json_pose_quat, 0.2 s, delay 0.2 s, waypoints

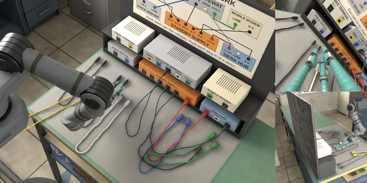R 554 -102 43, 94 10 -34, 34 4 94, 25. Base. Camera -140 -737 1257, 48 36 -80, 64 -77 4
{"arm": {"position": [0.554, -0.102, 0.043], "rotation": [0.384, 0.547, 0.608, 0.428], "gripper": 0.025}, "base": [0.000, 0.000, 0.000]}

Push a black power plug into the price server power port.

{"arm": {"position": [0.559, -0.102, 0.043], "rotation": [0.385, 0.550, 0.607, 0.426], "gripper": 0.028}}
